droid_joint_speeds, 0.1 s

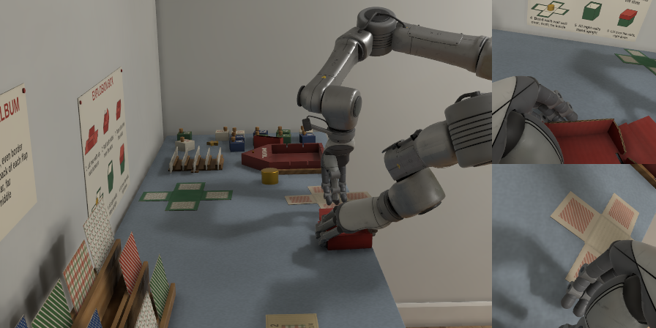R joints 96 50 -102 97 -85 78 -32, 568 -134 52, -4 39 -92, 9 -92 -39, 17, tips 16 34 135, 25 67 135, 7 67 135, -12 68 131. L joints 81 58 -95 124 -164 42 -34, 557 37 33, 7 -72 -70, -100 -9 0, 90, tips 10 3 134, 25 -103 136, 6 -104 135, -12 -104 131. Torso joints 625. Base. Camera 737 1537 591, 2 -97 -26, -100 -2 -3

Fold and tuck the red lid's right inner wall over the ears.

[-0.03, -0.03, -0.01, -0.02, -0.02, -0.02, 0.01, 0.84, 0.000, 0.000, 0.000, 0.000, 0.000, 0.000, 0.000, 0.000, 0.000, 0.000, 0.000, 0.000, 0.00, 0.00, 0.00, 0.00, 0.00, 0.00, 0.00, 0.28, 0.000, 0.000, 0.000, 0.000, 0.000, 0.000, 0.000, 0.000, 0.000, 0.000, 0.000, 0.000, 0.000, 0.000, 0.000, 0.00]
